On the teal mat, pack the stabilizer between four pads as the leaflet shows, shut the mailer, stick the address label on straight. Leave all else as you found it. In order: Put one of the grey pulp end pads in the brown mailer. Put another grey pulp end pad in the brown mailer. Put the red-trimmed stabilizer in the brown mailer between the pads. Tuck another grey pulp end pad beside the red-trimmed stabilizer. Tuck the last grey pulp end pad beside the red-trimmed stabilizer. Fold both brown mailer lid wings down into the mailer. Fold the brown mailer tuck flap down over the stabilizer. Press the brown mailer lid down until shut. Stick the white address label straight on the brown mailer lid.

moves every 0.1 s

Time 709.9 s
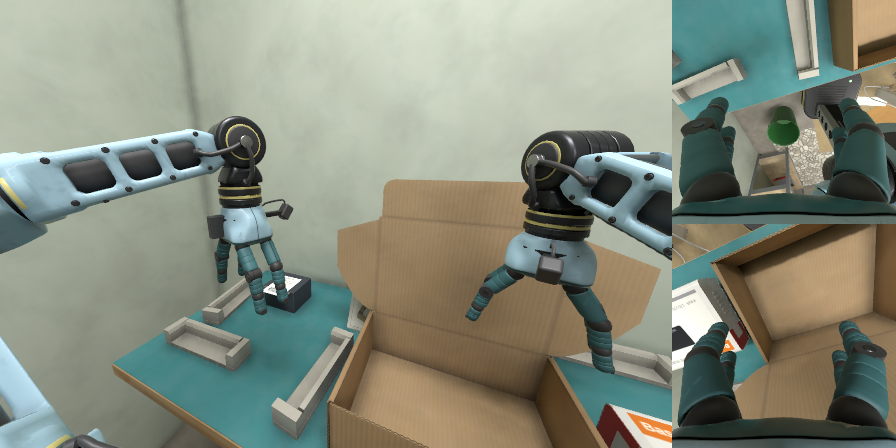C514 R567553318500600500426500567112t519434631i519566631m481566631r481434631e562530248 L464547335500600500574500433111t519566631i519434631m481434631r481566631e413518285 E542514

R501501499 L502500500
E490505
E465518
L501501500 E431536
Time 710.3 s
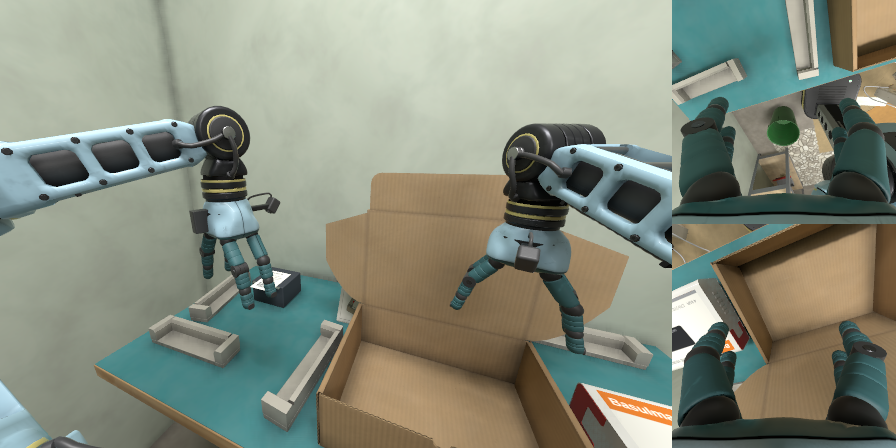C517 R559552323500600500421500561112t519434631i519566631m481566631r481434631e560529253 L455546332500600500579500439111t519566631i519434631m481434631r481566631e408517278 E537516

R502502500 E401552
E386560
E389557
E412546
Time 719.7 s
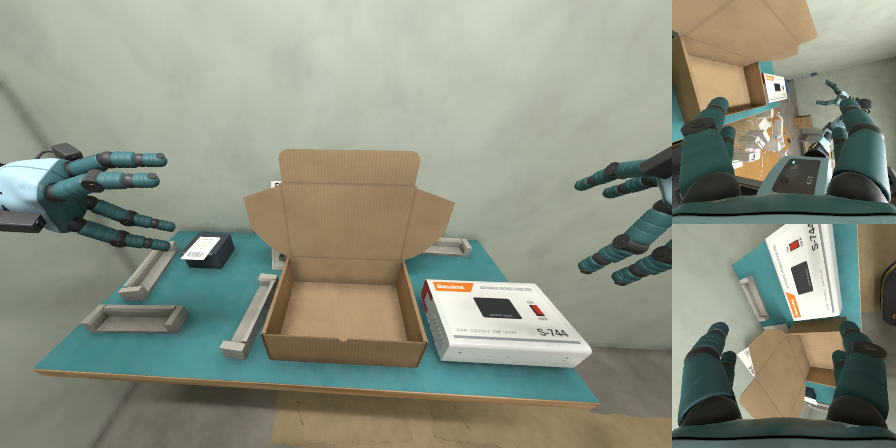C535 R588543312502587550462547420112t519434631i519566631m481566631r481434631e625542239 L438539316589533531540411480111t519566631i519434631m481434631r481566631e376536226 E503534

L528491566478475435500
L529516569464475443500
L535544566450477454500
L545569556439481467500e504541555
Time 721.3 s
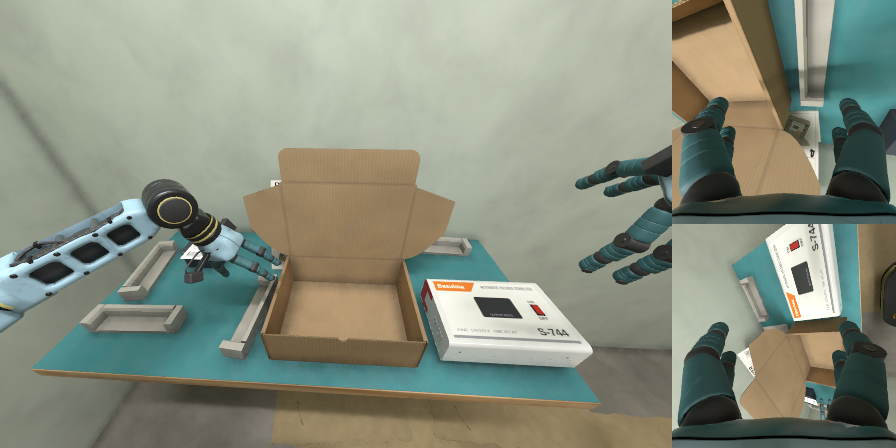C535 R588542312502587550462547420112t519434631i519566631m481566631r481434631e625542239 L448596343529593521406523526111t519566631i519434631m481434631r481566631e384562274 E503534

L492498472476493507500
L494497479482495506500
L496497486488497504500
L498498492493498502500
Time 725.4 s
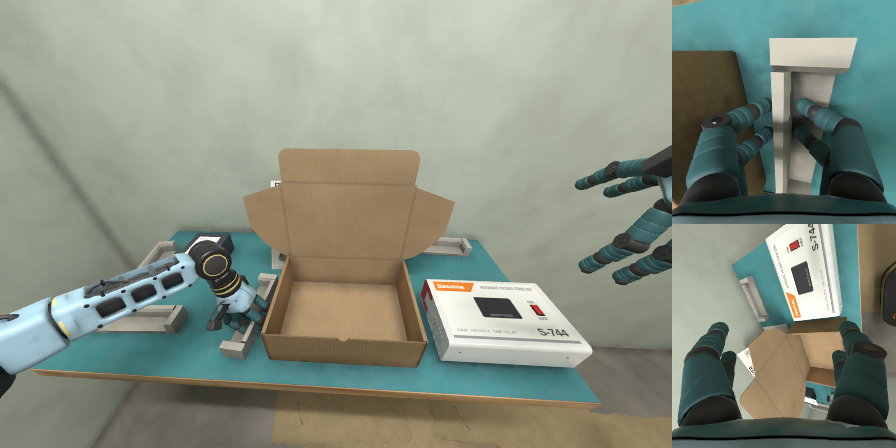C535 R588542312502587550462547420112t519434631i519566631m481566631r481434631e625542239 L446634333521598497403521513023t519520631i519480631m481480631r481520631e386572276 E503534

Lt500495500i500505500m500505500r500495500
Lt500495500i500505500m500505500r500495500
Lt500495500i500505500m500505500r500495500
Lt500499500i500501500m500501500r500495500
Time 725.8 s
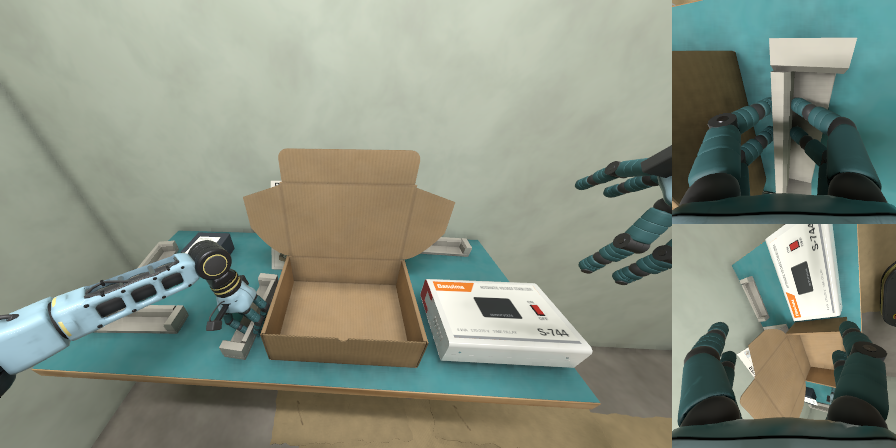C535 R588542312502587550462547420112t519434631i519566631m481566631r481434631e625542239 L446634333521598497403521513013t519514632i519485631m481485631r481515631e386572276 E503534

Lt500495498i500507498m500507498r500494498
Lt500489495i500516493m500516493r500485493
L500500499t500484492i500524487m500525487r500478488
L500487499i500524488r500478488
L500469499
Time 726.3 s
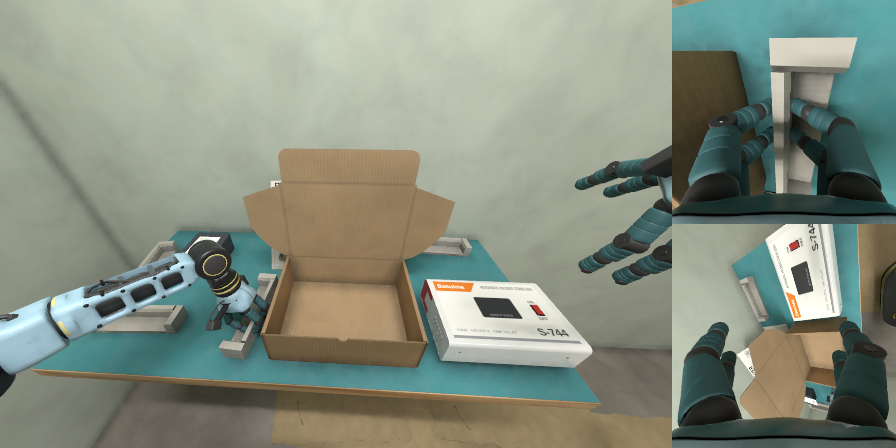C535 R588542312502587550462547420112t519434631i519566631m481566631r481434631e625542239 L446633333521598497403521513009t519512630i519487631m481487631r481512631e386572276 E503534

L500454496
L500446492m500522489
L501442486t500486494e494481496
L503440482e495478497
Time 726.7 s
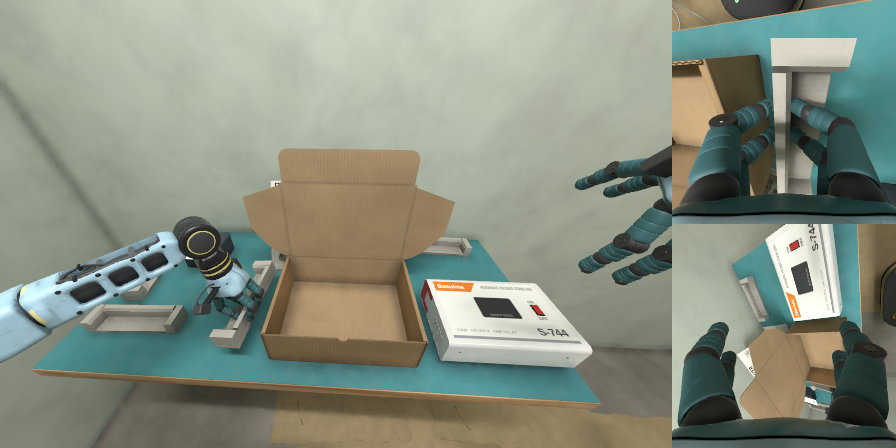C535 R588543312502587550462547420112t519434631i519566631m481566631r481434631e625542238 L446616331521598498403521513009t519512630i519487631m481487630r481512630e384567275 E503534

L512446481499500501500e500482503
L523457483499500502500
L540472488500499503500
L555485492500499504500
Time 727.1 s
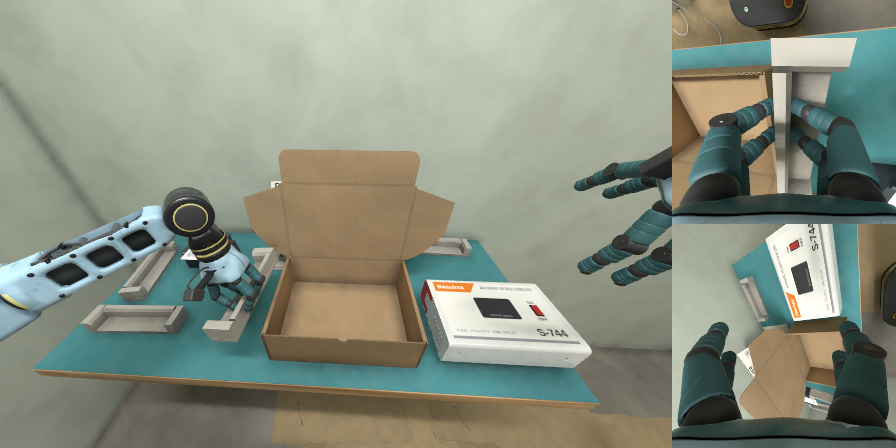C535 R588543312503587550462547420112t519434631i519566631m481566631r481434631e625542239 L453600326519598498403519512009t519512630i519487631m481487630r481512630e386562278 E503534

L565494495500498505500
L571499496500498505500
L572501496500498505500e557495542
L573501497501498504500e561494537
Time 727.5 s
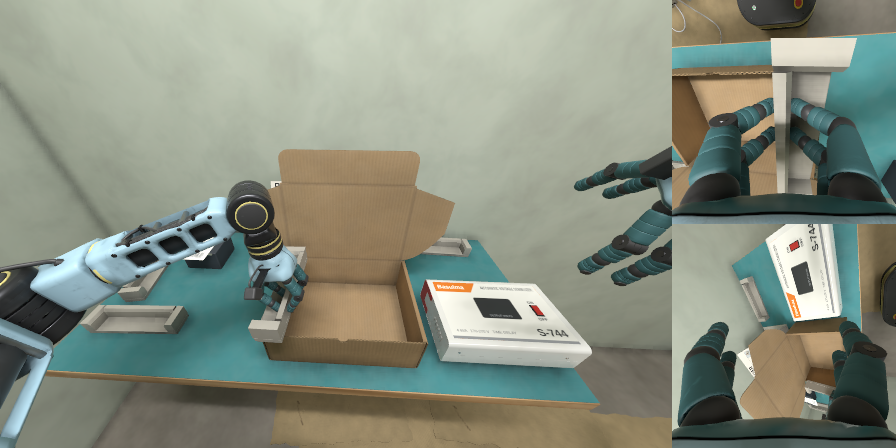C535 R588543312503587550462547420112t519434631i519566631m481566631r481434631e625542238 L476598324512599498401512510009t519512630i519487631m481487630r481512630e403562293 E503534

L573502496501498504500e563491531
L573502496502498504500e567493525
L573502496502498504500e571491520
L573502496502498504500
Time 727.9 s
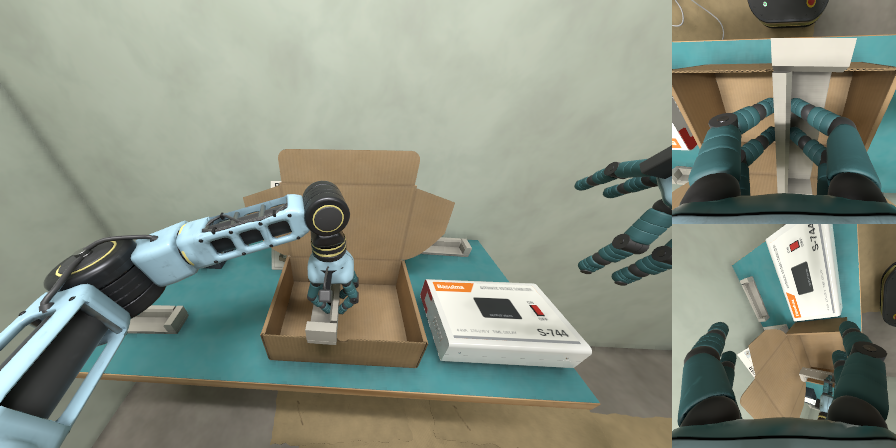C535 R588543312503587550462547420112t519434631i519566631m481566631r481434631e625542238 L502599324506600498400506508009t519512630i519487631m481487630r481512630e426559303 E503534

L573502497501498504500
L572502496501498504500
L553501497502498503500
L529501497502499501500
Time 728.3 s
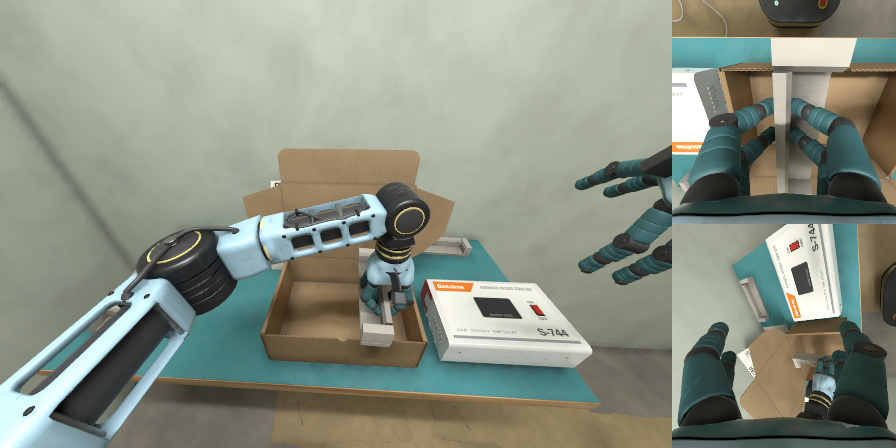C535 R588543312503587550462547420112t519434631i519566631m481566631r481434631e624542238 L525599323500600498400500505009t519512630i519487631m481487630r481512630e452556303 E503534

hold
hold
hold
hold
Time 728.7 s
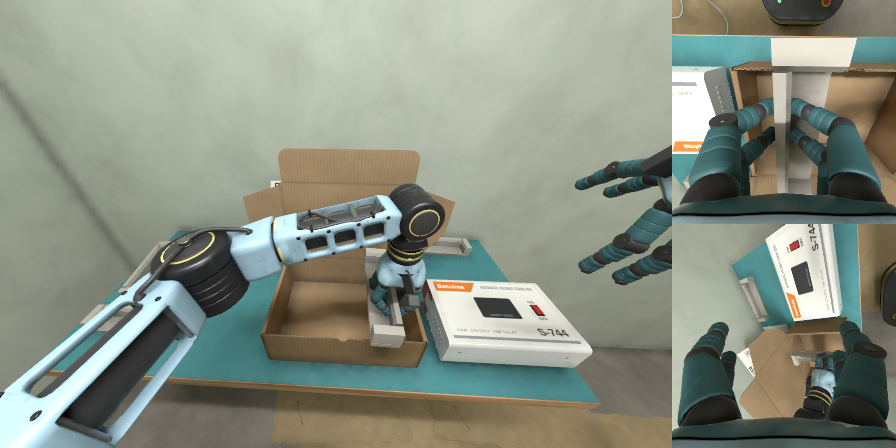C535 R588543312502587550462547420112t519434631i519566631m481566631r481434631e625542238 L528599323500600500400500505009t519512630i519487631m481487630r481512630e455556303 E503534

L499504508501500498500
L499509516501500497500
L499512522501500497500
L499514522501501497500
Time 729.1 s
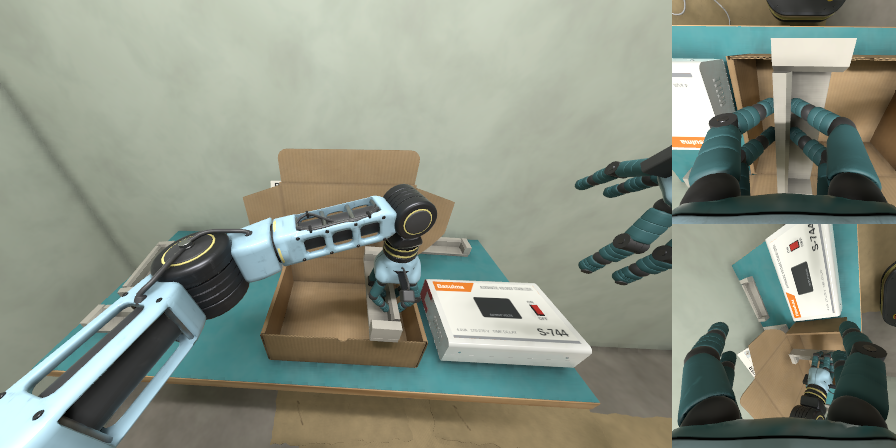C535 R588543312502587550462547420112t519434631i519566631m481566631r481434631e625542238 L528602327502600500400502505009t519512630i519487631m481487630r481512630e455557303 E503534

L499516515501501497500
L499519508
L499523503
L499528501
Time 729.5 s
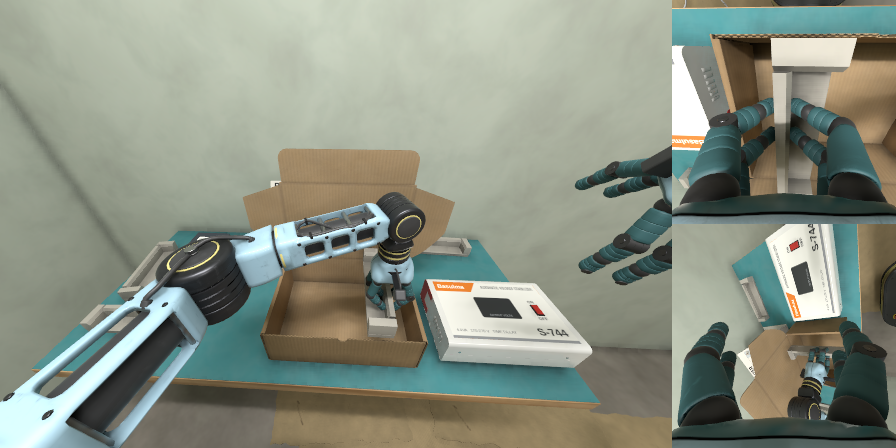C535 R588543312502587550462547420112t519434631i519566631m481566631r481434631e625542238 L528608332505600501400505506009t519512630i519487631m481487630r481512630e455560303 E503534

L500537499e499515499
L499546499e501518499
L499549499e501519498
L499547499
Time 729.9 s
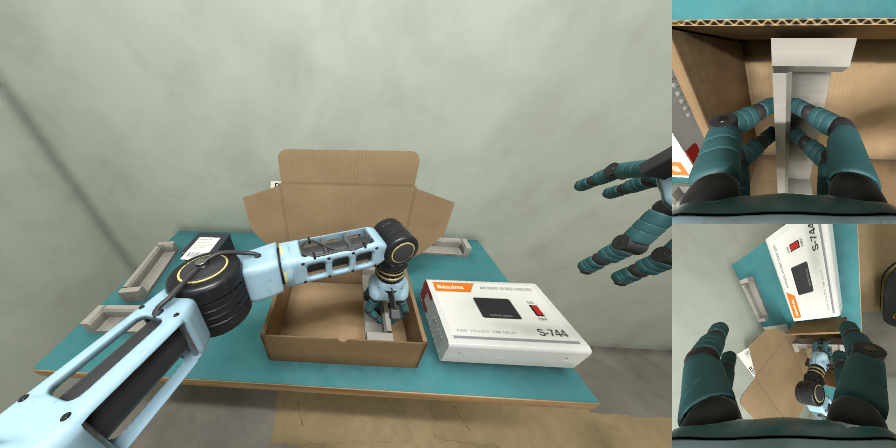C535 R588543312502587550462547420112t519434631i519566631m481566631r481434631e625542238 L528623332505600500400505506009t519512630i519487631m481487630r481512630e455567303 E503534

L499538499
L499528498
L499516499
hold
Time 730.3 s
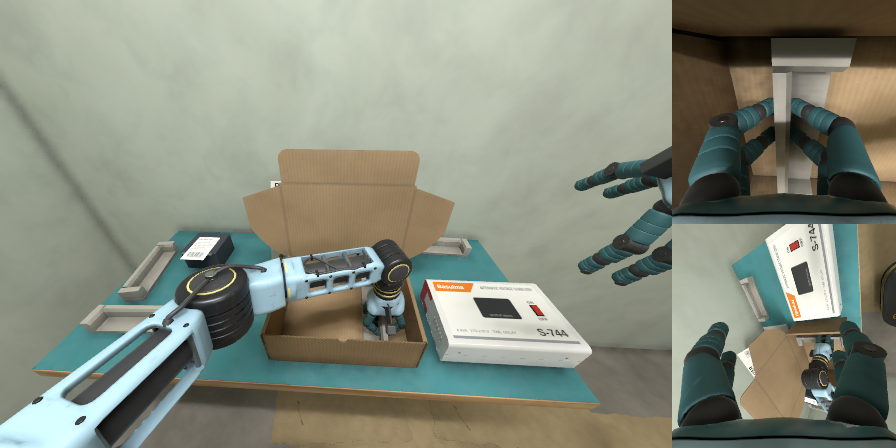C535 R588543312502587550462547420112t519434631i519566631m481566631r481434631e625542238 L528633332505600501400505506009t519512630i519487631m481487630r481512630e455572302 E503534

hold
L499501499
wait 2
Lt500493498i500512495m500512495r500488495
Lt501500500i500499500m500500501r500501500
Lt500502500i500498500m500498500r500502500
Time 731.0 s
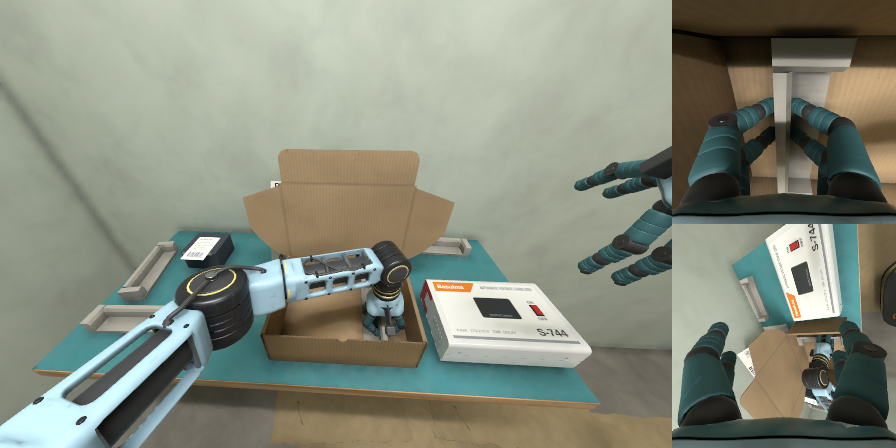C535 R588543312502587550462547420112t519434631i519566631m481566631r481434631e625542238 L528634332505600501400505506011t519513631i519485631m481486631r481514631e455572302 E503534

Lt500504500i500496500m500496500r500504500
Lt500506500i500495500m500495500r500506500
Lt500506500i500495500m500494500
Lt500504500i500497500m500497500
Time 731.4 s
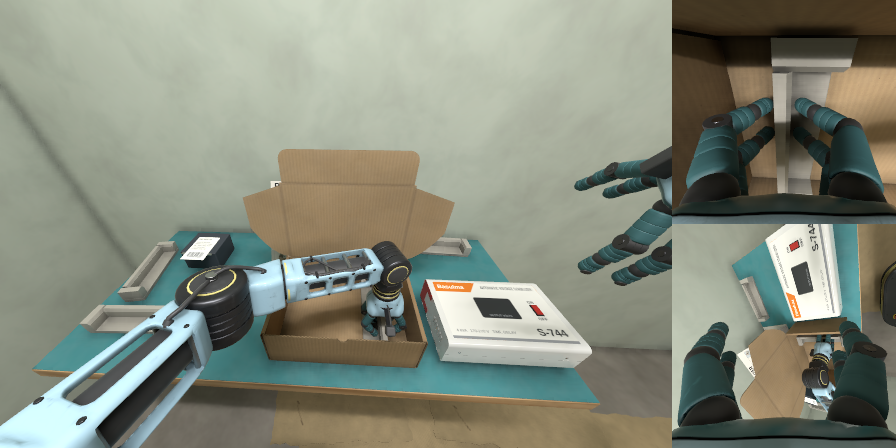C535 R588543312502587550462547420112t519434631i519566631m481566631r481434631e625542238 L528634332505600501400505506021t519519631i519481631m481481631r481518631e455572301 E503534

hold
L500493499
L500480499
L494473502
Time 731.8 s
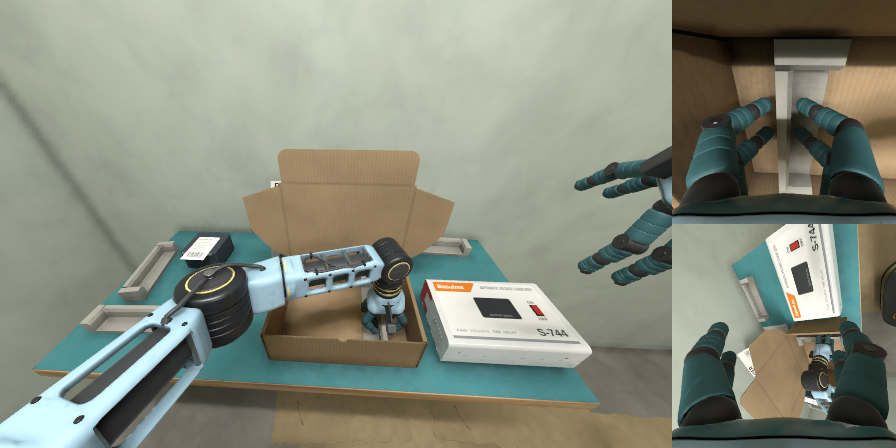C535 R588543312502587550462547420112t519434631i519566631m481566631r481434631e625542238 L528630332505600501400505506024t519520631i519480631m481480631r481520631e455571302 E503534

L485475507500499501500
L474484513499499502500
L463494519499499503500
L458501522500499503500
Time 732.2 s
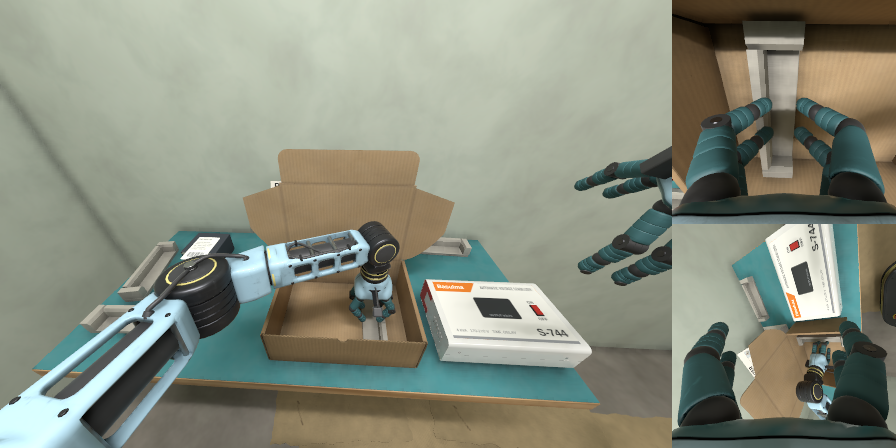C535 R588543312502587550462547420112t519434631i519566631m481566631r481434631e625542238 L519625337503600500400503505024t519520631i519480631m481480631r481520631e449568303 E503534

L456506523500498503500
L465515518e480502501
L479527511
L494532504
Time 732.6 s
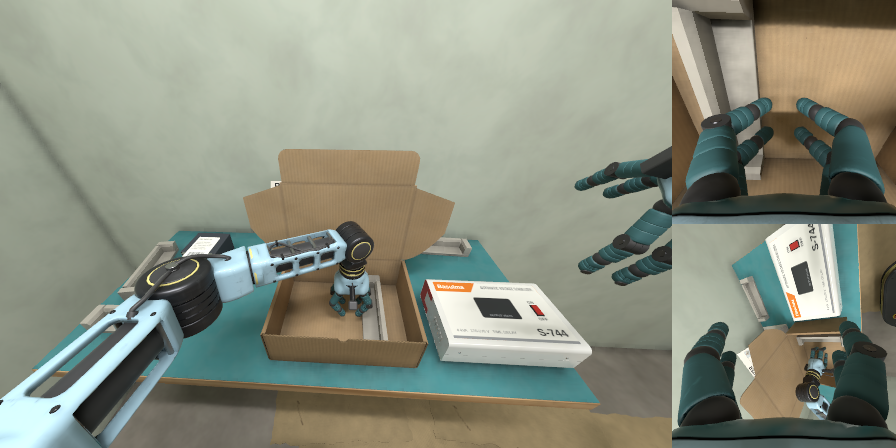C535 R588543312502587550462547420112t519434631i519566631m481566631r481434631e625542238 L508630343501600500400501503024t519520631i519480631m481480631r481520631e442569304 E503534

L505530500
L515522498
L523512497
L528505497
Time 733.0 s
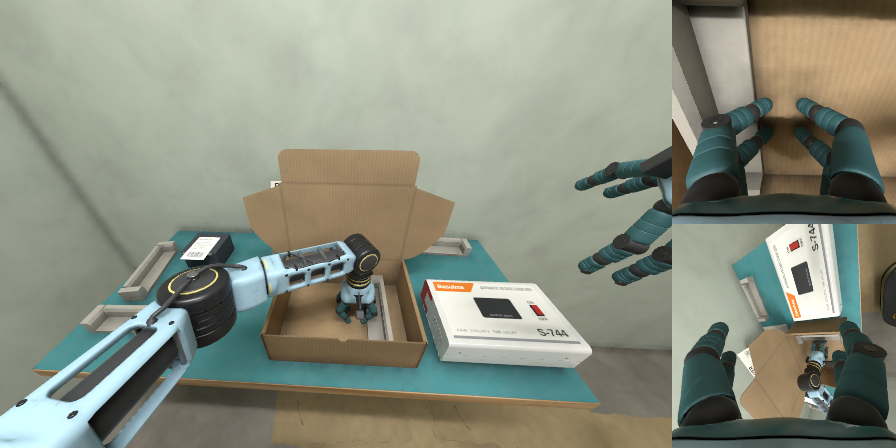C535 R588543312502587550462547420112t519434631i519566631m481566631r481434631e625542238 L514638343500600500400500503023t519520631i519480631m481480631r481520631e448573303 E503534

L529501497
L525500498
L519500498
L511499499
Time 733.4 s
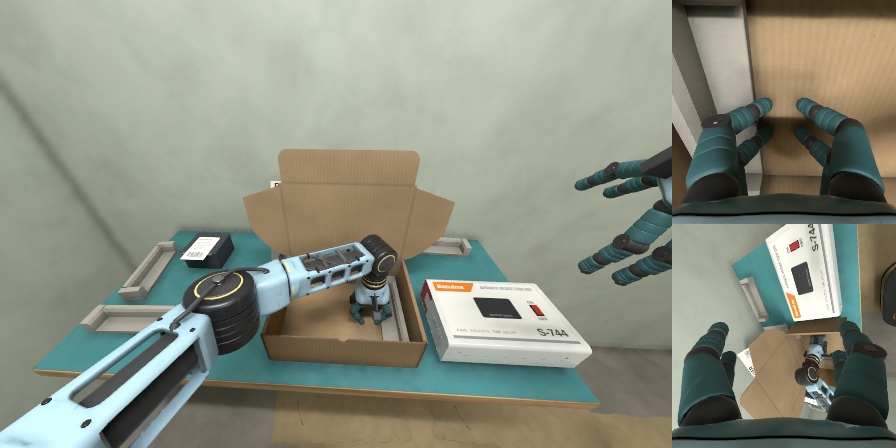C535 R588543312502587550462547420112t519434631i519566631m481566631r481434631e625542238 L522638342500600500400500503023t519520631i519480631m481480631r481520631e458573301 E503534

L504497499
L497490500
L491479500
L490465500
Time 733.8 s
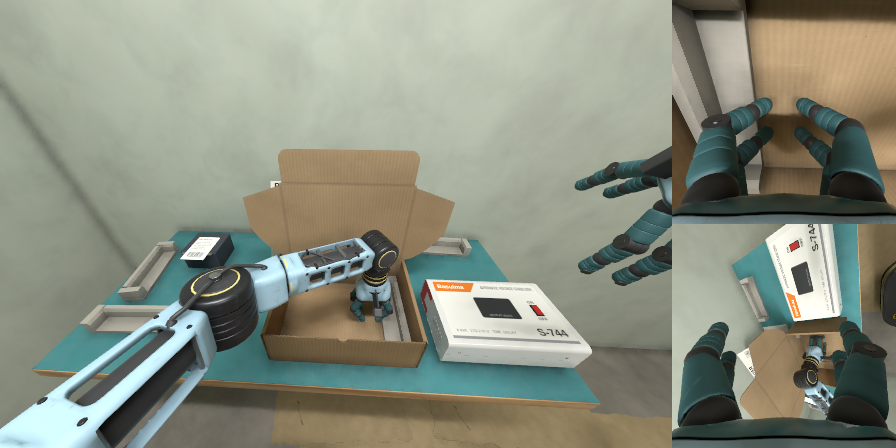C535 R588543312502587550462547420112t519434631i519566631m481566631r481434631e625542238 L521633342501600501400501503024t519520631i519480631m481480631r481520631e457572301 E503534

L493451500e489475507
L497440499e493468505
L499435499
L499433499
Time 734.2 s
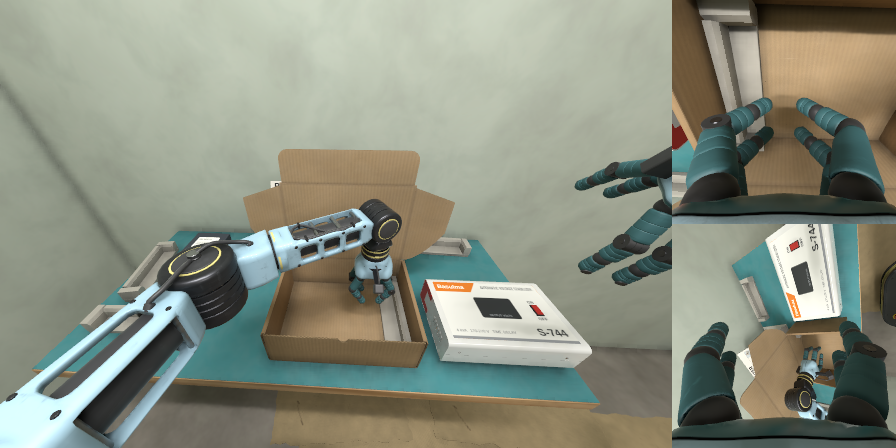C535 R588543312502587550462547420112t519434631i519566631m481566631r481434631e625542238 L520613343501600501400501503024t519520631i519480631m481480631r481520631e454562303 E503534

L499433499
L499445498
L499467498
hold
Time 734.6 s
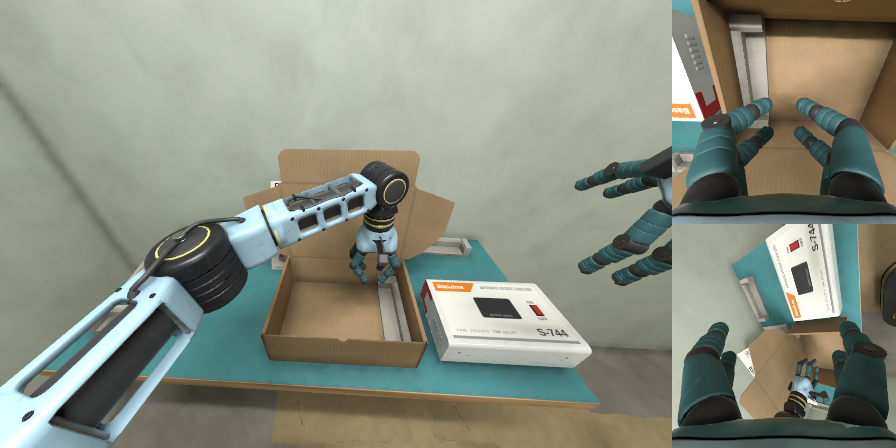C535 R588543312502587550462547420112t519434631i519566631m481566631r481434631e625542239 L520596342501600501400501503024t519520631i519480631m481480631r481520631e455554303 E503534

hold
hold
hold
E503501
E519508
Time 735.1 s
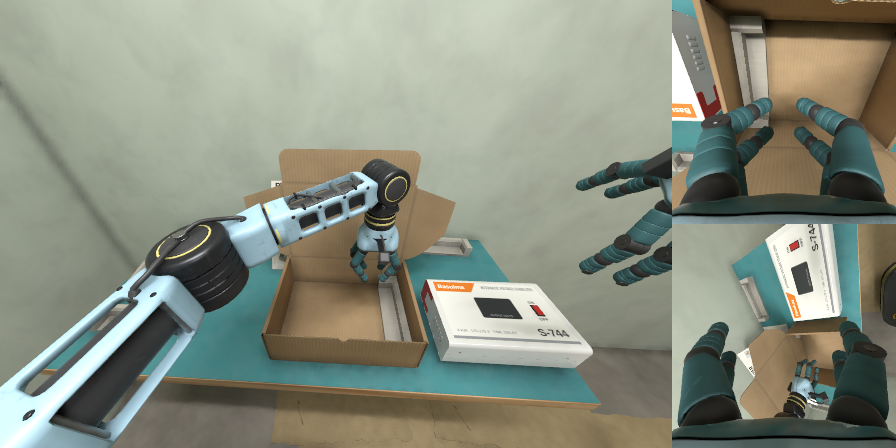C535 R588543312503587550462547420112t519434631i519566631m481566631r481434631e625542238 L520596342501600500400501503024t519520631i519480631m481480631r481520631e455553303 E503535

E549521
E580535
E601544
E602545
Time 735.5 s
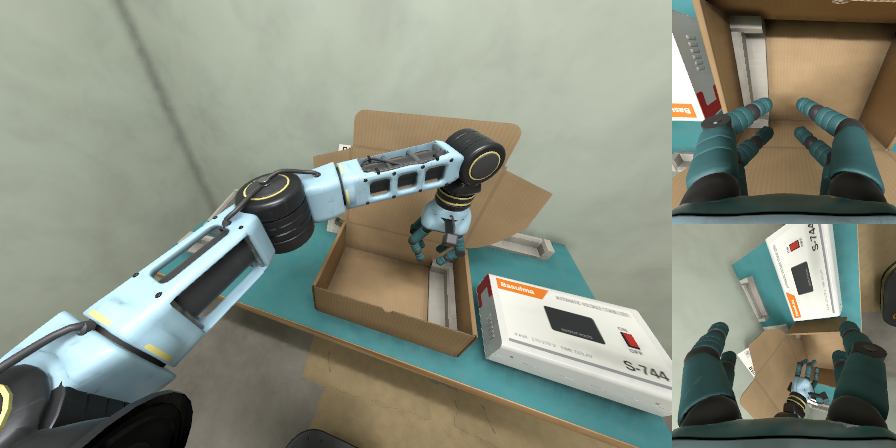C542 R608540285516587547441547434112t519434631i519566631m481566631r481434631e622540204 L551593333501600500405501531024t519520631i519480631m481480631r481520631e478551313 E519542

E583537
hold
hold
L499500500
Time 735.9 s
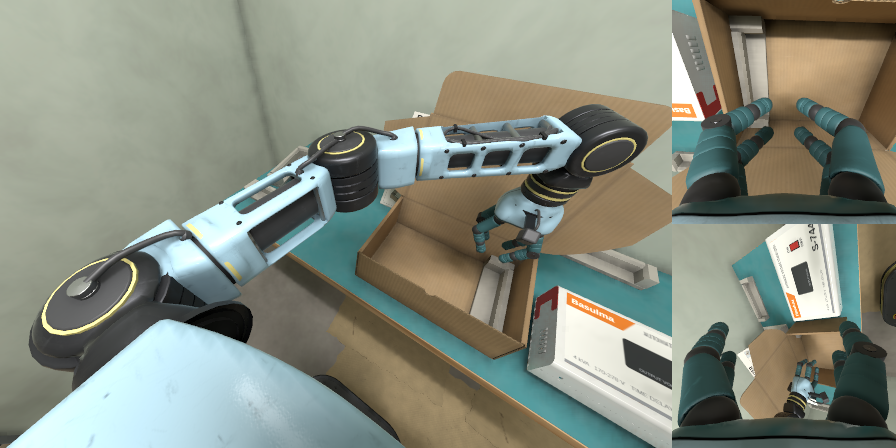C549 R619538254529587541425547453112t519434631i519566631m481566631r481434631e610537172 L578591316501600500417501556024t519520631i519480631m481480631r481520631e502548318 E535549

hold
hold
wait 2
L478500514500492500500t500503500i500497500m500497500r500503500
L456500528500485500500e458503535
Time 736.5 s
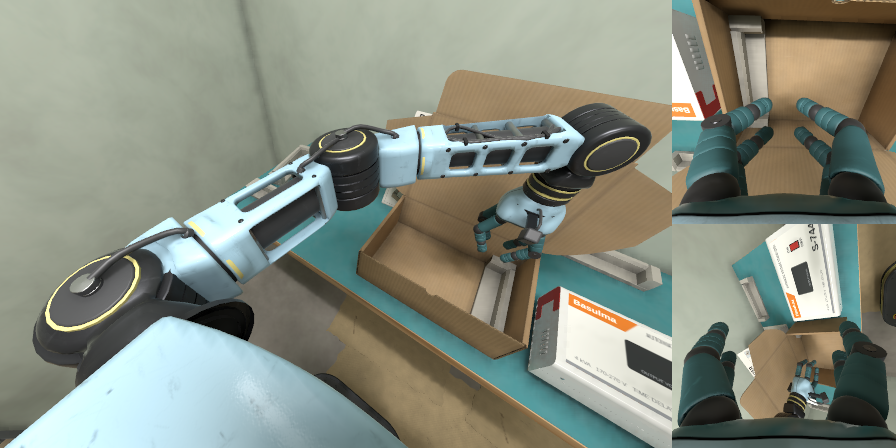C549 R619538253529587541425547453112t519434631i519566631m481566631r481434631e610537172 L577591317501600500416500555024t519521631i519480631m481480631r481520631e501548319 E536549

L439500539500479500500
L433501542500478500500
L433500541499477501500
L434500541499477501500
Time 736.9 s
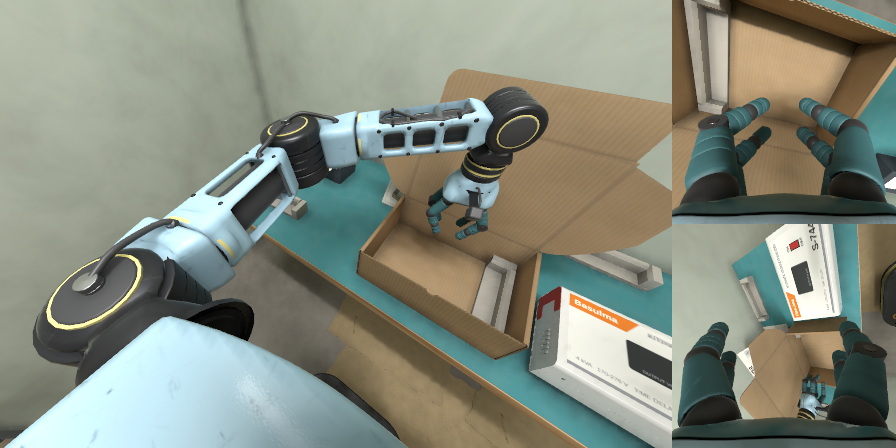C549 R619537253529587541425547453112t519434631i519566631m481566631r481434631e610537171 L559590329502600501406501535029t519523631i519477631m481477631r481523631e480550333 E536549

L434500541499477501500e438503518
L433501542499477501500e439502513
L433501542500477502500e441501507
L434501542500476502500e443502502
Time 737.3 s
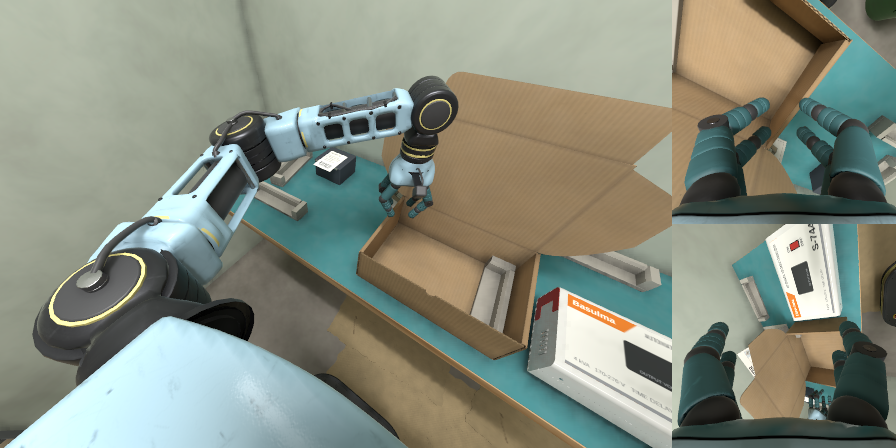C549 R619538253529587541425547453112t519434631i519566631m481566631r481434631e610538171 L533591345502600501400502505029t519523631i519477631m481477631r481523631e458553338 E536549

L434501541500476501500e444502498
L434500541500477501500e448501495
L434500541500477501500e452501492
L434500541500477501500e455499489
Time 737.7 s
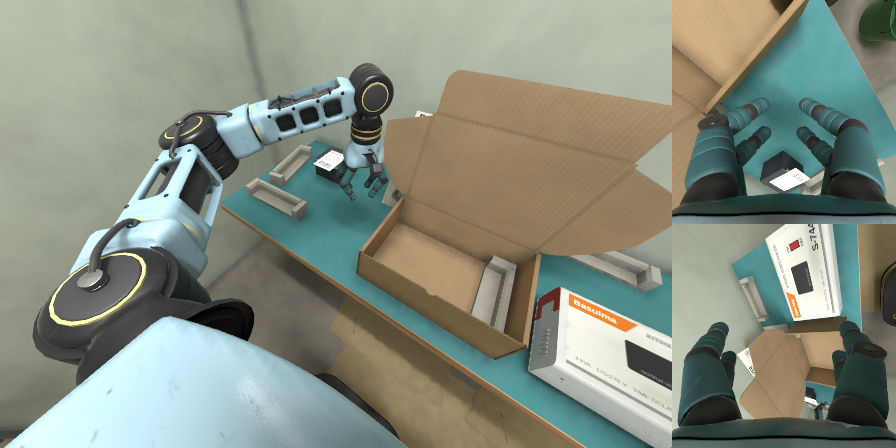C549 R619538253529587540425547453112t519434631i519566631m481566631r481434631e610537171 L511590359501600501403501477029t519523631i519477631m481477631r481523631e439552336 E536549

L434501541500477501500e459499488
L434500541500477501500e463500487
L434500541500477501500e469499487
L434501541500477501500
